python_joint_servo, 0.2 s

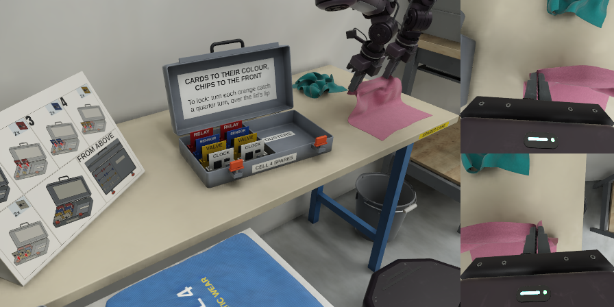R joints 86 24 -117 99 -56 -24 157, 478 -69 107, 30 3 -95, 9 -100 0, 3. L joints 72 37 -101 107 -66 -38 161, 453 120 111, 33 3 -94, 9 -100 0, 2. Torso joints 883. Base. Camera -406 1101 638, 73 -44 -53, -52 -86 0
right.servo_j([1.503, 0.413, -2.038, 1.735, -0.976, -0.426, 2.746])
right.gripper.move(0.003)
left.servo_j([1.260, 0.644, -1.758, 1.869, -1.156, -0.670, 2.802])
left.gripper.move(0.002)
torso.move(0.883)
base.move(0.000, 0.000, 0.000)

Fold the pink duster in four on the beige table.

right.servo_j([1.460, 0.461, -2.012, 1.849, -0.991, -0.588, 2.782])
right.gripper.move(0.001)
left.servo_j([1.238, 0.657, -1.793, 1.957, -1.146, -0.800, 2.862])
left.gripper.move(0.000)
torso.move(0.884)
